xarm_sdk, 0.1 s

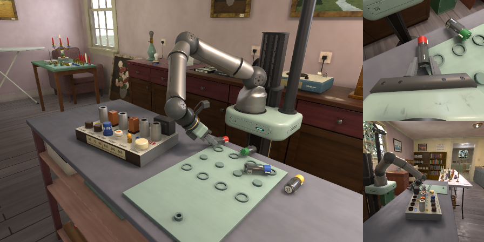R 421 49 32, -66 26 -70, 37 93 0, 29. Base. Camera 1120 555 460, -67 -65 -37, -70 71 2
arm.set_servo_cartesian([420.5, 49.4, 31.8, 179.8, -45.6, 158.7])
arm.set_gripper_position(226)
base.move(0.0, 0.0, 0.0)

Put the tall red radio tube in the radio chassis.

arm.set_servo_cartesian([423.4, 43.9, 45.9, 182.0, -44.7, 156.6])
arm.set_gripper_position(1)
base.move(0.0, 0.1, 0.0)
